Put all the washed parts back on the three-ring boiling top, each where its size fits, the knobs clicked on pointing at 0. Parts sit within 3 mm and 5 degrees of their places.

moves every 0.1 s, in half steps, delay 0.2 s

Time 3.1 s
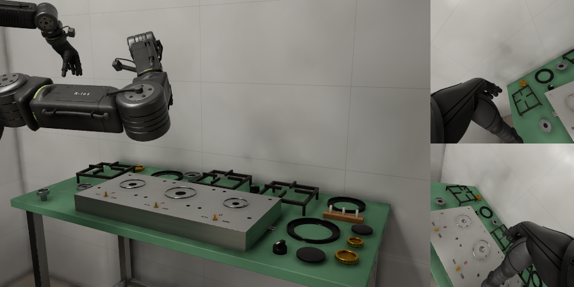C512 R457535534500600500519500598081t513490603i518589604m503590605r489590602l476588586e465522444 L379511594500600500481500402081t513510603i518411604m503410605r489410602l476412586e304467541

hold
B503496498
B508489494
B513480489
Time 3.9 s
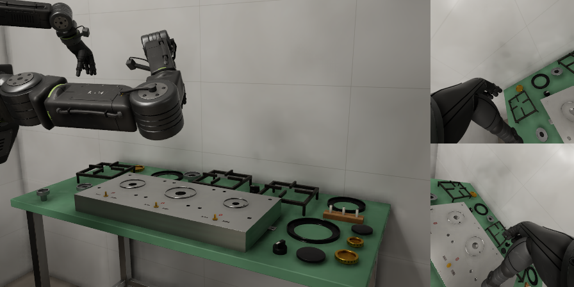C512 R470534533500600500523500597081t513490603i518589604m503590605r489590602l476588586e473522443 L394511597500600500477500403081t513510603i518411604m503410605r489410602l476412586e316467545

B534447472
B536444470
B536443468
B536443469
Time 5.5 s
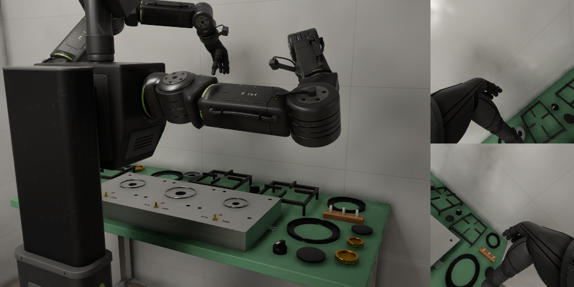C512 R562535518500600500547500588081t513490603i518589604m503590605r489590602l476588586e544522430 L505511599499600500453500412081t513510603i518411604m503410605r489410602l476412586e417466570

hold
hold
hold
hold
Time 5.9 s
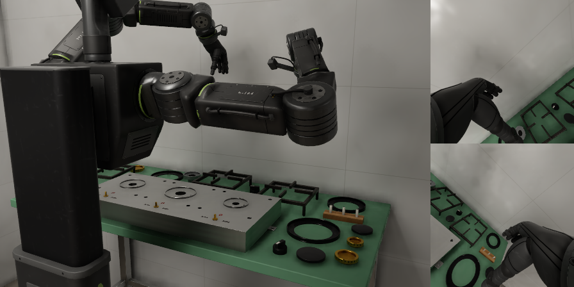C512 R562535519499600500547500588081t513490603i518589604m503590605r489590602l476588586e544522430 L505511599499600500453500412081t513510603i518411604m503410605r489410602l476412586e418467569

hold
R497490499e501492502 L497492499e504496500
R499480498e501480502 L499480498e504484500
R499472498e501472502 L499472498e504474500
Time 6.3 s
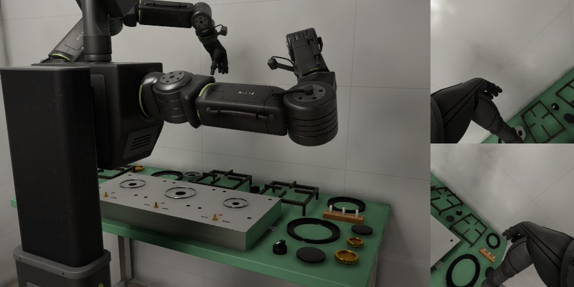C512 R562534518500600500547500588081t513490603i518589604m503590605r489590602l476588586e544522430 L505511599500600500453500412081t513510603i518411604m503410605r489410602l476412586e418467570

R497474499e500474500 L496474497e503476501
hold
hold
hold
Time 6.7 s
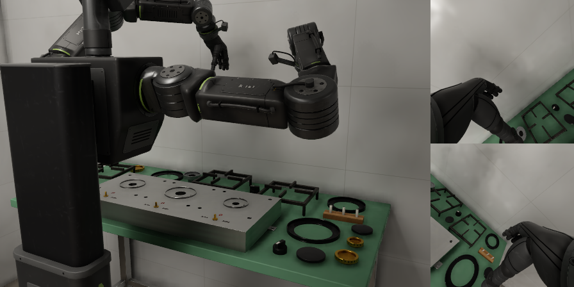C512 R562531518500600500547500588081t513490603i518589604m503590605r489590602l476588586e544519430 L505507599500600500453500412081t513510603i518411604m503410605r489410602l476412586e418463569

hold
L497498499
hold
hold
B496500499
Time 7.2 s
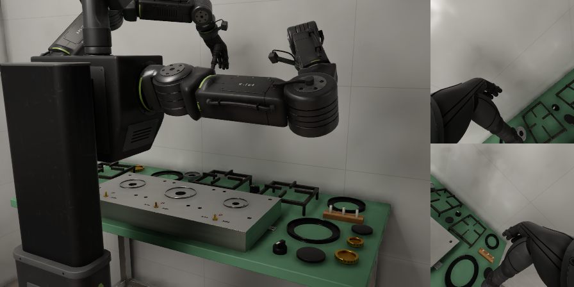C512 R563531519500600500547500588081t513490603i518589604m503590605r489590602l476588586e544518430 L505507599499600500453500412081t513510603i518411604m503410605r489410602l476412586e418463570

B486502497
B476503494
B475503494
B484501496
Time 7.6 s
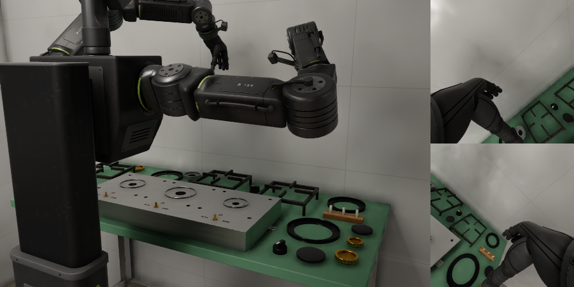C512 R561531516499600499547501588081t513490603i518589604m503590605r489590602l476588586e542518428 L505508597499600499453499412081t513510603i518411604m503410605r489410602l476412586e417463568

hold
hold
hold
hold
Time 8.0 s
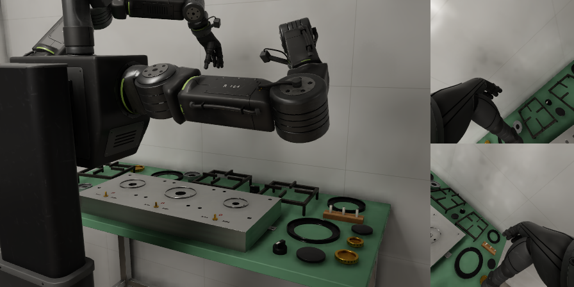C512 R557530507500600501548499588081t513490603i518589604m503590605r489590602l476588586e538518420 L500506588500600500452500412081t513510603i518411604m503410605r489410602l476412586e414463562

hold
hold
hold
hold
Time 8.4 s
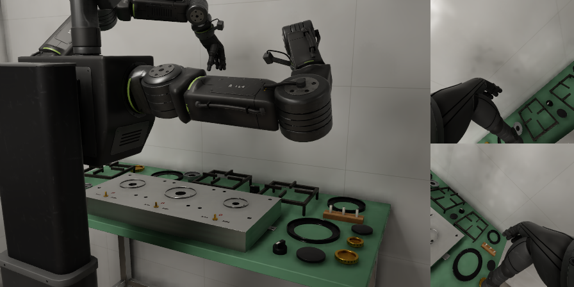C512 R558530509500600500548500588081t513490603i518589604m503590605r489590602l476588586e538518420 L502507590500600500452500412081t513510603i518411604m503410605r489410602l476412586e414463562

hold
hold
hold
hold
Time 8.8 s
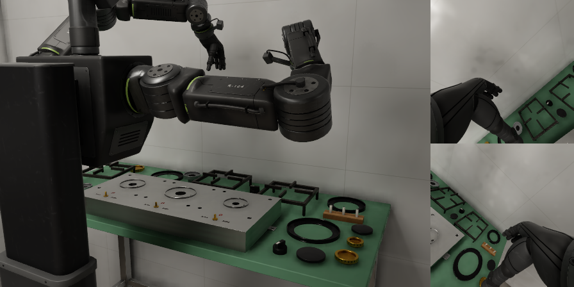C512 R558531509500600500548500588081t513490603i518589604m503590605r489590602l476588586e538518421 L502507590499600500452499412081t513510603i518411604m503410605r489410602l476412586e414463562

hold
Rr500496501
Ri501500500m501500500r500476499l501487505
Ri502500500r501449481l504461502
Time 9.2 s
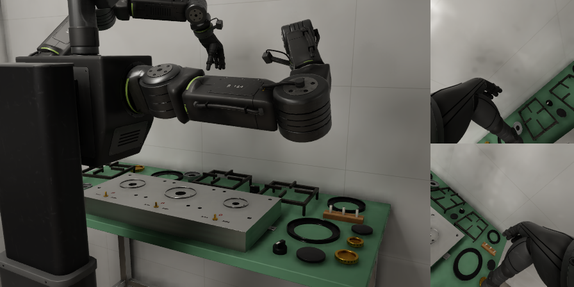C512 R558530508500600500548500588081t513490603i518589604m503590605r489590602l476588586e538518420 L502507590500600500452500412081t513510603i518411604m503410605r489410602l476412586e414463562

Rm502500500r502450459l506447481
Rr503470456l505459462
Rl503483464
Rl501498482
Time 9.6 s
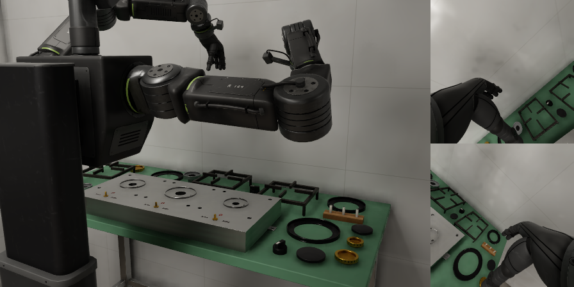C512 R558531509500600500548500588081t513490603i519589604m504590605r490541585l479550588e538518420 L502507590499600500452500412081t513510603i518411604m503410605r489410602l476412586e414463562

Rr500501497
Rr500500498l501500498
R497500499r500500499
R498504501498496501500
R498510501499494503500l500500499
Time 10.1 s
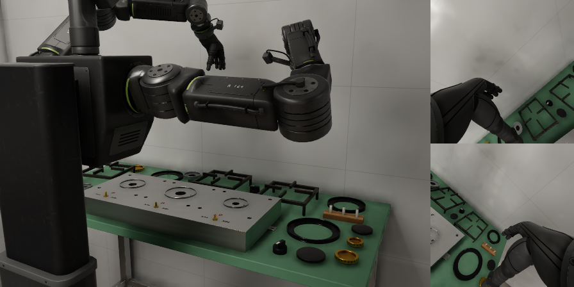C512 R558530509500600500548500588081t513489603i520589604m505590605r492534556l482532552e538518420 L502507590500600500452500412081t513510603i518411604m503410605r489410602l476412586e414463562

R502516503499490505500l500500499e503510505
R503522505500488507500e503518505
R504526507500484507500e505522513
R503530510501480509500e506524515
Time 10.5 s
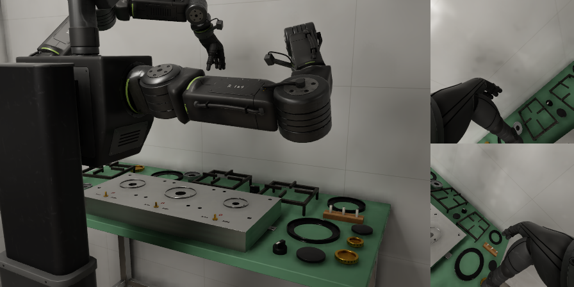C512 R558532509498600499545502589081t513489603i520589604m505590605r492534556l482532551e538518421 L502507590500600500452500412081t513510603i518411604m503410605r489410602l476412586e414463562

R501536513501476509500e506526515
R501542518502474511500e508526518
R500546523502470511500e510528522
R500550528503468510500e513528530
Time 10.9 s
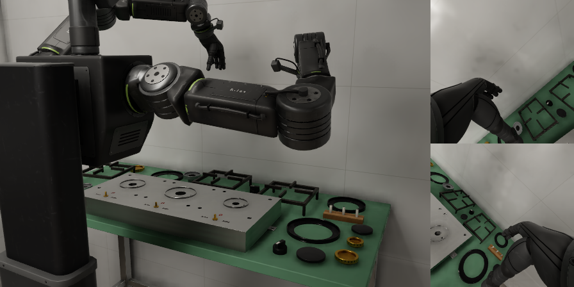C512 R559538511493600499535504594081t513489603i520589604m505590605r492534556l482532551e539522422 L502507590500600500452500412081t513510603i518411604m503410605r489410602l476412586e414463562

R498552533503464510500e515530533
R494552538505462509500e516526535
R492552542506460506500e516522535
R491550544506460503500e517520541
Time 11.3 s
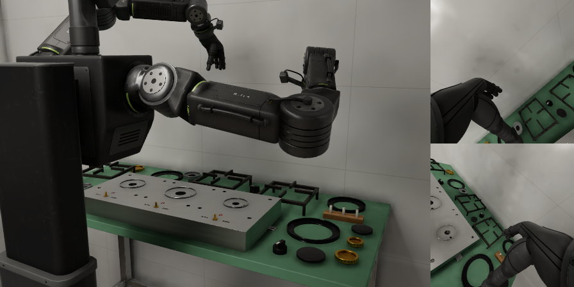C512 R559546515487599498517504598081t513489603i520589604m505590605r492534556l482532551e540527426 L502507590500600500452500412081t513510603i518411604m503410605r489410602l476412586e414463562

R490550547508460502500e518514543
R490548547507460500500e518508543
R492546546506460499500e519508549
R493542543507462496500e518502547
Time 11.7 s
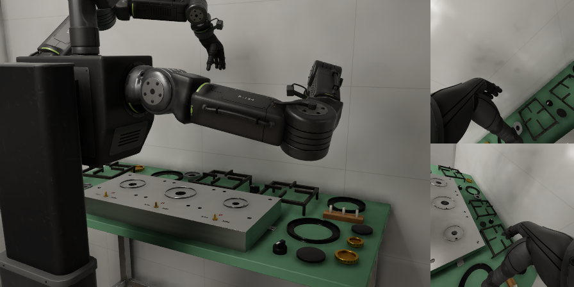C512 R558554523485599498494501600081t513489603i520589604m505590605r492534556l482532551e543530433 L502507590500600500452500412081t513510603i518411604m503410605r489410602l476412586e414463562

R494538542506462494500e517498546
R499532538507466492500e517488541
R501528534506468490500e516486539
R504524528506472490500e514486536
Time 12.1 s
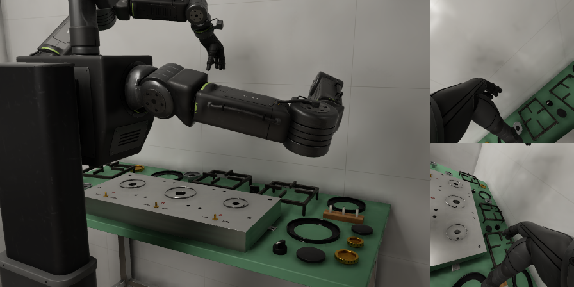C512 R557561530487599498473498596081t513489603i520589604m505590605r492534556l482532551e546530440 L502507590500600500452500412081t513510603i518411604m503410605r489410602l476412586e414463562

R509522523503474489500e512484532
R510518517503478489500e511486531
R511514515503480489500e509482523
R510512510501484490500e508484521
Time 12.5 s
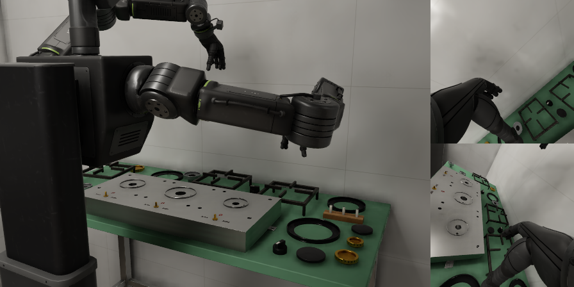C512 R559565535493600499458498591081t513489603i520589604m505590605r492534556l482532551e548528445 L502507590500600500452500412081t513510603i518411604m503410605r489410602l476412586e414463562

R511508507501488490500e507486519
R509506504500490493500e505490516
R506502503501494495500e502490508
R503500501
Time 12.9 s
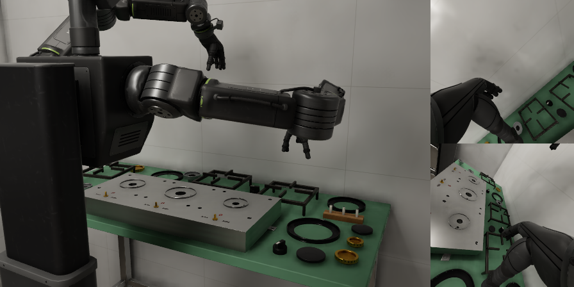C512 R561567537498600500450499587081t513489603i520589604m505590605r492534556l482532551e549525449 L502507590500600500452500412081t513510603i518411604m503410605r489410602l476412586e414463562

R500498500501498497500
hold
R497498499
hold
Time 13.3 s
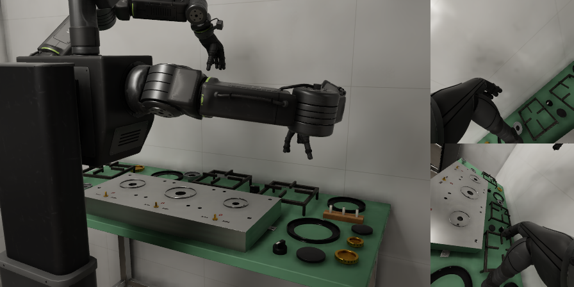C512 R562568537500600500448500586081t513489603i520589604m505590605r492534556l482532551e549524450 L502507590500600500452500412081t513510603i518411604m503410605r489410602l476412586e414463562

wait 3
R495496499
hold
R495496499
hold
hold
R496516498t500504501i500493501m500496500
R496536498t500510501i500487501m500490500
R496564498t500511501i500486501m500488500
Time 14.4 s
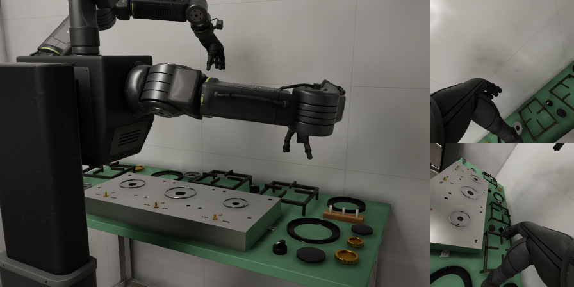C512 R562568537500600500448500585081t513489603i520589604m505590605r492534556l482532551e549523449 L502507590500600500452500412081t513510603i518411604m503410605r489410602l476412586e414463562

R497586499t500513500i500488500m500488500
R497604499t500512500i500489500m500488500
R496618498t500512500i500489500m500488500
R496624498t500513500i500489500m500488500
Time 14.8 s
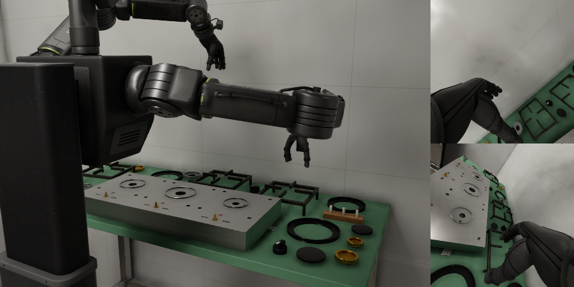C512 R562574537500600500448500585066t513499605i520575606m505579605r492534556l482532551e549526450 L502507590500600500452500412081t513510603i518411604m503410605r489410602l476412586e414463562

R496624498t500512500i500490500m500488500
R496614498t500510500i500494500m500495500
R496600498t500503500i500496500m500495500
R496578498t500503500m500496500
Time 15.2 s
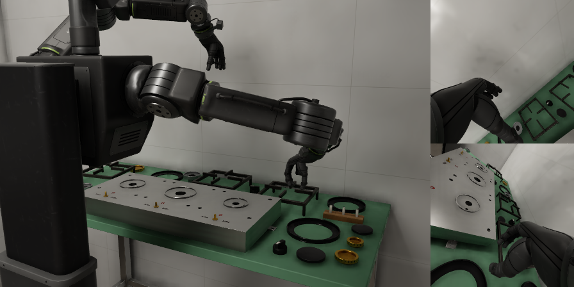C512 R562595537499600500448500585033t513516605i520560606m505563605r492534556l482532551e548532453 L502507590500600500452500412081t513510603i518411604m503410605r489410602l476412586e414463562

R496556498t501510497i500493498m500493498r500500499l500501499
R496532498t500502500i500499500m500498500r501500500
Ri500501500r500500501
R497504499r500500501
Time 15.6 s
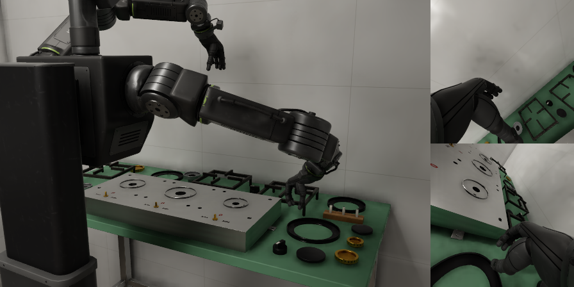C512 R562609537500600500448500585021t513522604i520555605m505557605r492534555l482533550e547539456 L502507590500600500452500412081t513510603i518411604m503410605r489410602l476412586e414462562

hold
hold
hold
R501508502
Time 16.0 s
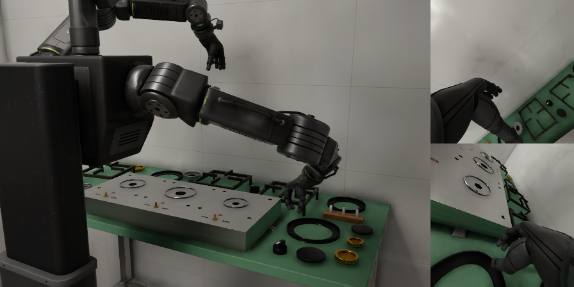C512 R562612537500600500448500585022t513522605i520556605m505556605r492534556l482533550e547540456 L502507590500600500452500412081t513510603i518411604m503410605r489410602l476412586e414462562

R502520503
R501532502
R498538501t500504500i500497500m500497500
R497538499t500506500i500495500m500495500e495516519
R497534499m500495500
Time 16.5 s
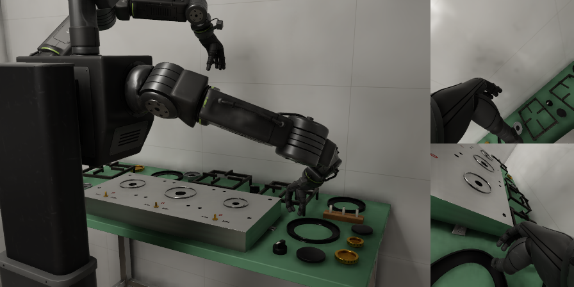C512 R562614537500600500448500585022t513522605i520556605m505556605r492534556l482533550e546542458 L502507590500600500452500412081t513510603i518411604m503410605r489410602l476412586e414463562

R499522498t500505500i500495500m500495500
Rt500505500i500495500m500495500
Rt500505500i500495500m500495500
Rt500505500i500495500m500494500
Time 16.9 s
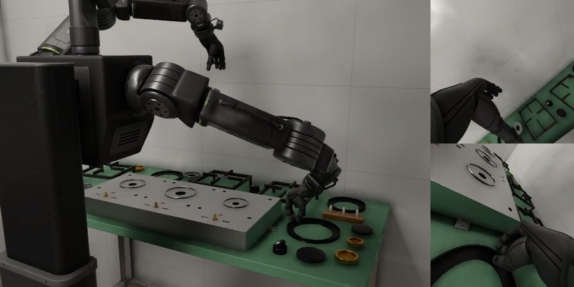C512 R562620537500600500448500585012t513528605i520552605m505552605r492534556l482533550e545544460 L502507590500600500452500412081t513510603i518411604m503410605r489410602l476412586e414462562

Rt500506500i500494500m500494500
Rt500504500i500496500m500499500
Rt502517493i498492496m499493495r500500498l500500499
Rt504531482i496486492m498486490l500500498 L497500499
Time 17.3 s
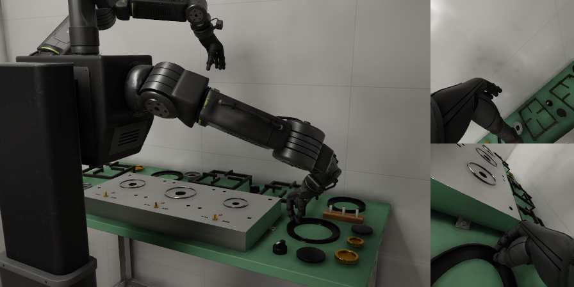C512 R562620537500600500448500586001t513532605i520546606m505545606r492534556l482533550e545544460 L502507590500600500452500412081t513510603i518411604m503410605r489410602l476412586e414462562

Rt506539472i495481488m498481487r500500497
Rt506536474l501500498
Rt506536475i494480489m497481488r500500498l501500498
Rr500500498
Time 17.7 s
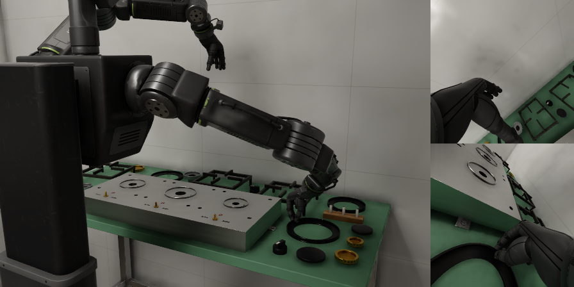C512 R562621537500600500448500585000t513536604i520544605m506544605r492534553l482533548e545544460 L502507590499600500452500412081t513510603i518411604m503410605r489410602l476412586e414462562

R497494499r500500498l500500498
R497478499
R494454501r500500498l500500498
R482424506499500498500
R464404514
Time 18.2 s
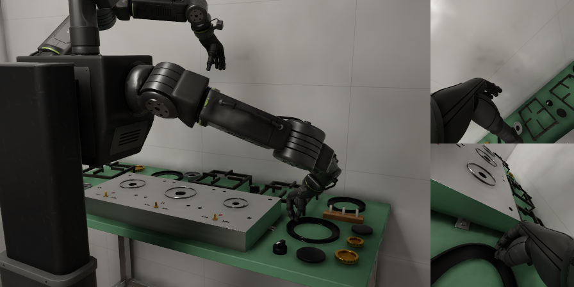C512 R562619537500600500448500585000t513536604i520544605m506544604r492533551l482533545e545544460 L502507590500600500452500412081t513510603i518411604m503410605r489410602l476412586e414462562

R435402528496500498500t506537474r500501498l500501499
R408414541
R387438552495500499500
R373458557
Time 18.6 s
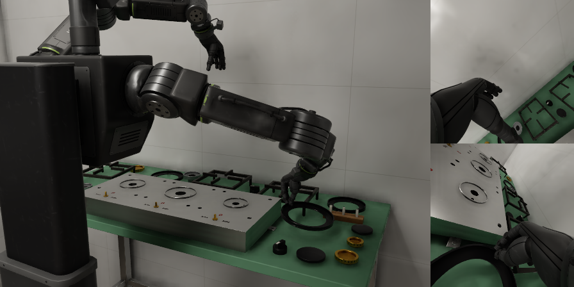C512 R556606540501600499448501585000t513536604i520543605m506544605r492534549l482534544e547538456 L502507590499600500452500412081t513510603i518411604m503410605r489410602l476412586e414462562

R367476561497500499500r499501499l500501499e503506545
R362488561497500499500
R360496562497500499500
R360500562496500498500
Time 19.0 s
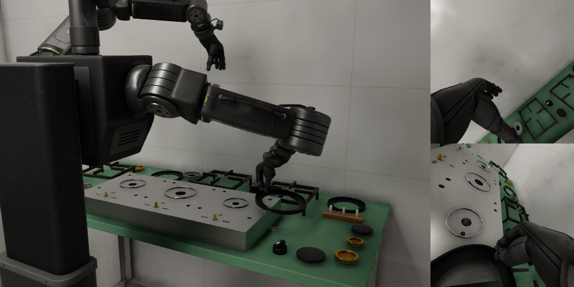C512 R537599549502600497448504585000t513536604i520543605m506544605r492535548l482535543e548536459 L502507590499600500452500412081t513510603i518411604m503410605r489410602l476412586e414463562

R360500562
R360500562496500498500
R360500562
R361500564497500499500
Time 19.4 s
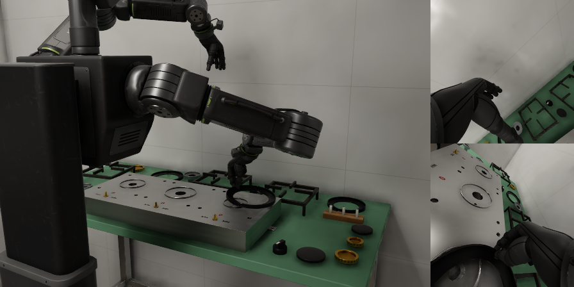C512 R515600558503600495448506585000t513536604i520543605m506544605r491535547l482535543e547540469 L502507590499600500452500412081t513510603i518411604m503410605r489410602l476412586e414463562

R361500564497500499500e455534607
R360500562e447530609
R360500562496500498500
R364500560
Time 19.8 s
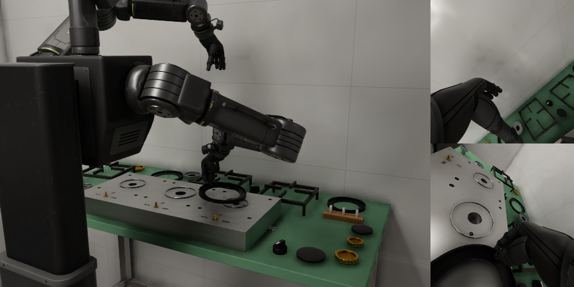C512 R493600568504600493448508585000t513536604i520543605m506544605r491535547l482535543e541547485 L502507590499600500452500412081t513510603i518411604m503410605r489410602l476412586e414463562

R371500556498500497500
R386500550
R407498540499500498500
R431498528
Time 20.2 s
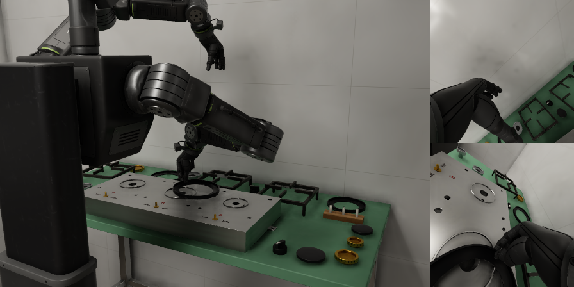C512 R472601577505599491448510585000t513536604i520543605m506544605r491535547l482535543e531551501 L502507590500600500452500412081t513510603i518411604m503410605r489410602l476412586e414463562

R459498517
hold
R491498501
hold
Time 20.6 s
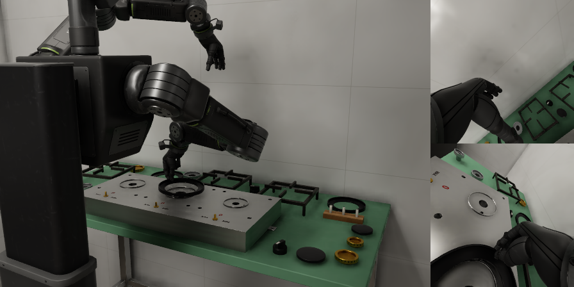C512 R462601582505599491448511585000t513536604i520543605m506544605r491535547l482535543e522553510 L501507590500600500452500412081t513510603i518411604m503410605r489410602l476412586e414462562

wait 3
R499498498499500498500
R499502498498500497500
R498506497493500492500
R498512497492500491500
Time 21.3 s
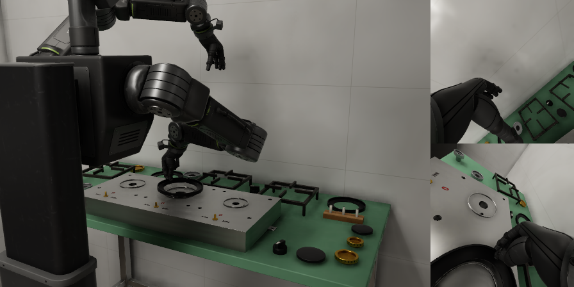C512 R461601582505599491448511585000t513536604i520543605m506544605r491535547l482535543e521553511 L502507590500600500452500412081t513510603i518411604m503410605r489410602l476412586e414462562

R496516498492500491500
R496520498
R497522499
R499518498
